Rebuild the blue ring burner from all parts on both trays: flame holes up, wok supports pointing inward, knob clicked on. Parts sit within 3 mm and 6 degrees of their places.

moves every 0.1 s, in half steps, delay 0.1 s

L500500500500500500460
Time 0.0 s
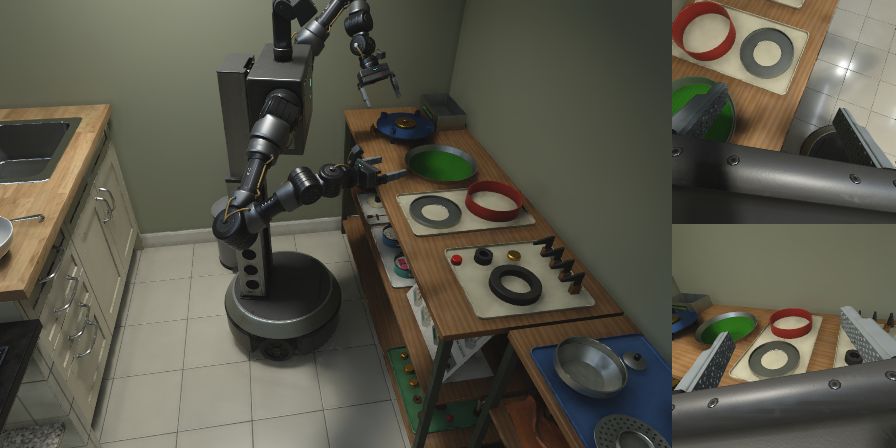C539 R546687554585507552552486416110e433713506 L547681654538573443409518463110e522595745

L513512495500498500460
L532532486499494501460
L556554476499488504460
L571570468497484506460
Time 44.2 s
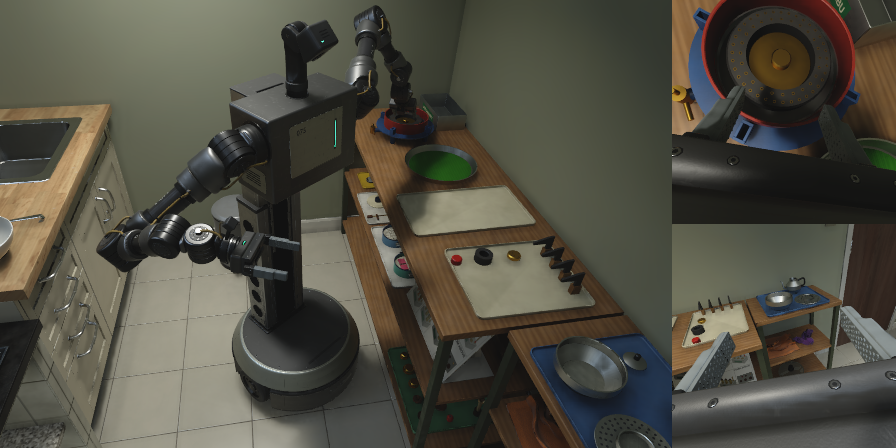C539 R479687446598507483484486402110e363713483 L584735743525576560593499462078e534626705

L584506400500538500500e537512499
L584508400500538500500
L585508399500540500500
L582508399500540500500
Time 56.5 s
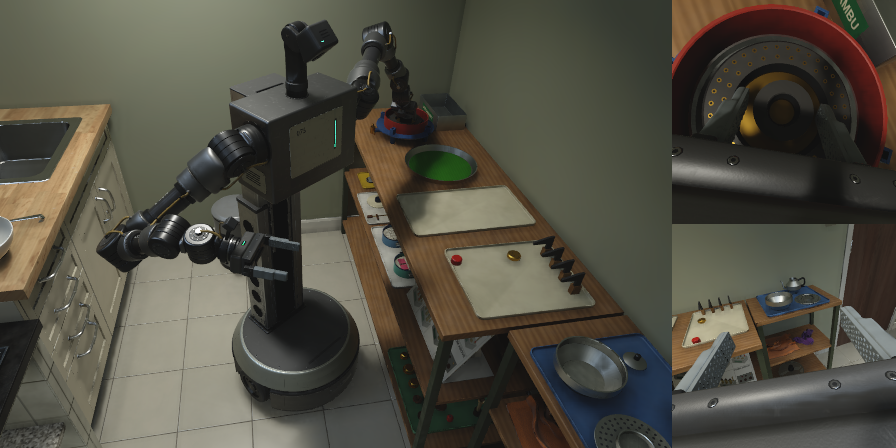C539 R479687446598507483484486402110e363713483 L588748767526577558591500459070e541640709

hold
L501482496
L504452493500502500500
L515434473500508500494
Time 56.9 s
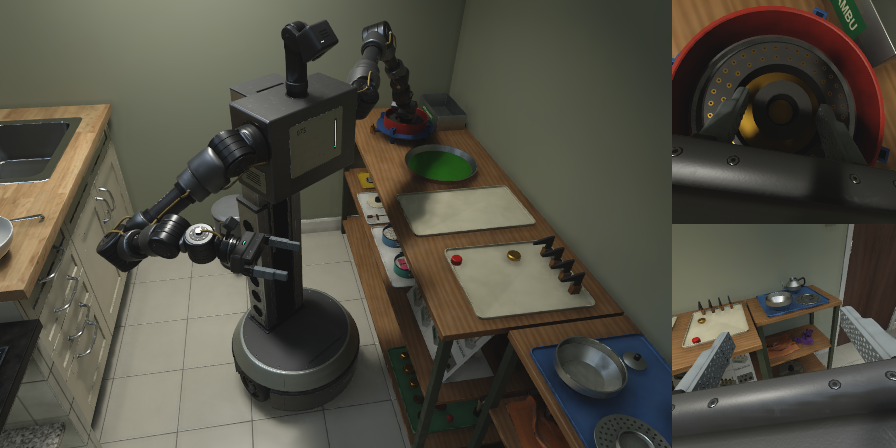C539 R479687446598507483484486402110e363713483 L588746766526577558591500459070e541639709

L534440438500516500500
L554462405500524500500
L562484391500528500500e510474487
L565500388500530500500
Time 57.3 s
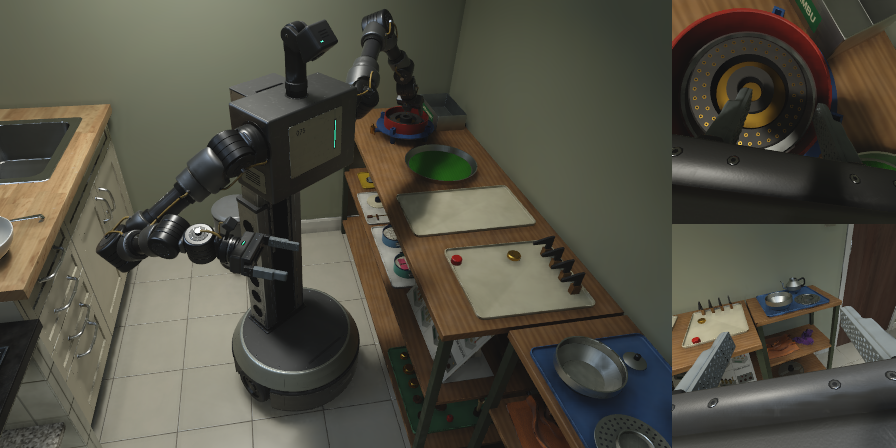C539 R479687446598507483484486402110e363713483 L595736753533577554586500449064e541629705

L564506389499528499500
L564506389499528499500
L564506387499530499500
L561506387500530500500
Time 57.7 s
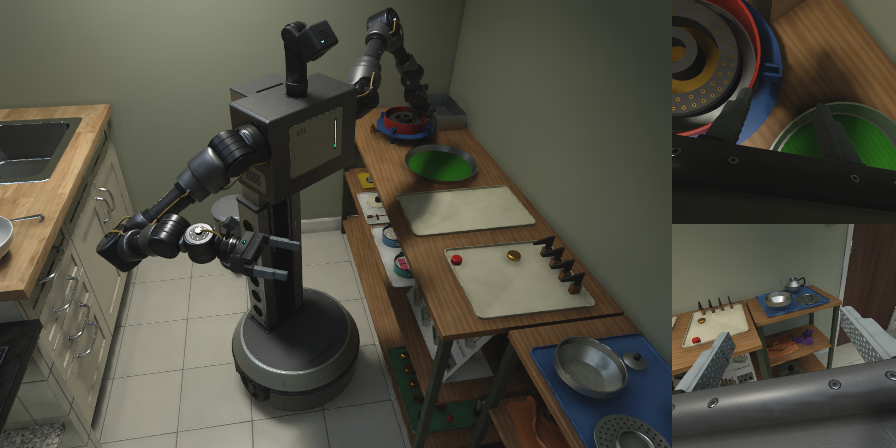C539 R479687446598507483484486402110e362713483 L608736731543577547574499433064e545627703

L561508387500530500500e538516495
L562508388500528500500e540522496
L561508387499528499500
L559508385499528499500
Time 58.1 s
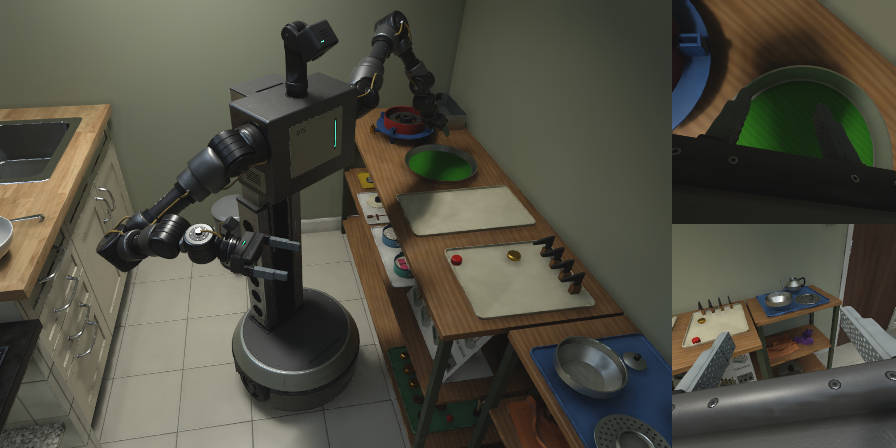C539 R479687446598507483484486402110e363713483 L620738709551577538560500420064e553629702

L556508383500530500500
L553506383500530500500
L551506380500530500500
L546506381500528500500
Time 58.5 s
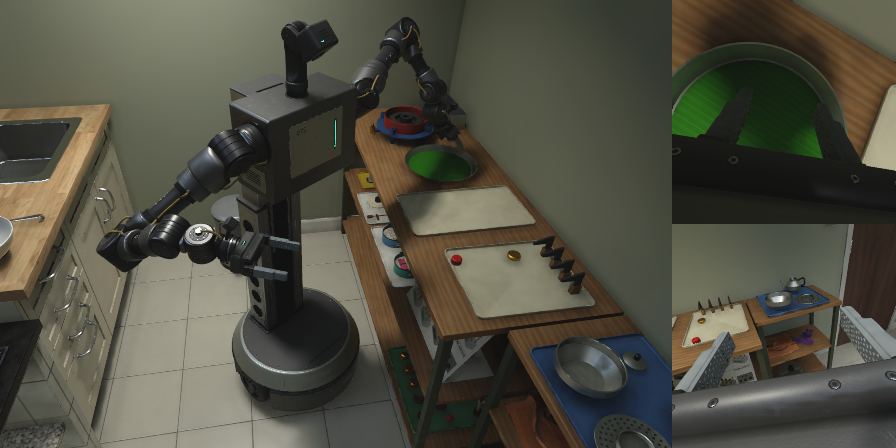C539 R479687446598507483484486402110e363713483 L631739686558577526542499409064e563634700

L543508379499530499500e549548486
L539506377499530499500
L536506377500530497500
L532506376500528500500
